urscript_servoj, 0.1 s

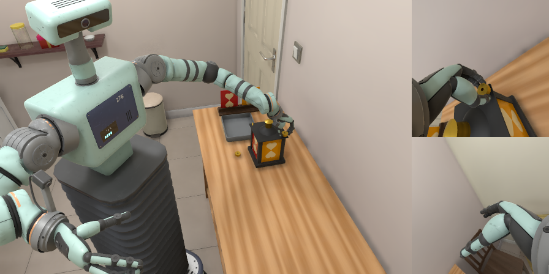R joints 3 77 25 127 -132 56 -86, 447 -341 581, 61 74 -27, 77 -63 0, 81, tips 13 -10 103, 18 89 104, 3 90 105. L joints 21 66 -30 86 56 -79 98, 464 528 176, 0 -1 -100, -62 -78 1, 21, tips 13 -23 104, 20 -57 105, 5 -57 105. Torso joints 426. Base. Camera 709 -501 1008, -41 65 -63, 87 49 -6
servoj([0.0495, 1.3415, 0.4331, 2.2118, -2.2952, 0.9703, -1.5010]) # right
rq_move(0) # right
set_thumb([0.013, -0.010, 0.103]) # right
set_index([0.018, 0.089, 0.104]) # right
set_middle([0.003, 0.090, 0.105]) # right
servoj([0.3596, 1.1503, -0.5255, 1.4958, 0.9692, -1.3834, 1.7128]) # left
rq_move(188) # left
set_thumb([0.013, -0.023, 0.104]) # left
set_index([0.020, -0.057, 0.105]) # left
set_middle([0.005, -0.057, 0.105]) # left
set_torso([0.426])
set_base([0.000, 0.000, 0.0000])

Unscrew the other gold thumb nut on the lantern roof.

servoj([0.0508, 1.3419, 0.4319, 2.2126, -2.2962, 0.9706, -1.4997]) # right
servoj([0.4581, 1.0087, -0.4968, 1.3880, 1.0227, -1.8120, 2.1972]) # left
rq_move(234) # left
set_thumb([0.013, -0.034, 0.101]) # left
set_index([0.019, -0.051, 0.103]) # left
set_middle([0.005, -0.052, 0.103]) # left
set_base([0.000, 0.000, 0.0001])
